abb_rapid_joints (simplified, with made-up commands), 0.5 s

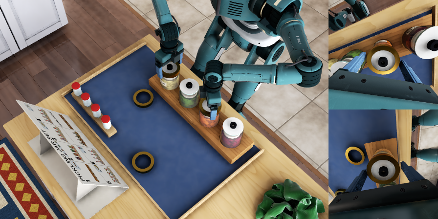R joints 122 2 -126 92 -54 60 157, 429 15 145, 0 0 -100, -100 -5 0, 96. L joints 108 56 -110 110 -82 82 -163, 432 255 145, 0 0 -100, 56 83 0, 96. Torso joints 367. Base. Camera 1124 849 1497, -34 -43 -84, -76 65 -2
T_ROB_R: MoveAbsJ [121.6,2.4,-126.4,92.3,-54.2,59.5,156.6], v10, fine, tool0;
T_ROB_R: g_MoveTo 95.6;
T_ROB_L: MoveAbsJ [107.9,55.8,-110.3,109.7,-82.3,81.8,-162.5], v10, fine, tool0;
T_ROB_L: g_MoveTo 95.9;
Set_torso [367.4];
Set_base [0.0,0.0,0.0];

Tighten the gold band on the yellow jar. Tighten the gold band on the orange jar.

T_ROB_R: MoveAbsJ [116.4,5.9,-119.5,92.3,-62.0,65.3,113.7], v60, fine, tool0;
T_ROB_L: MoveAbsJ [109.4,55.6,-112.0,109.8,-81.5,81.0,-116.2], v20, fine, tool0;
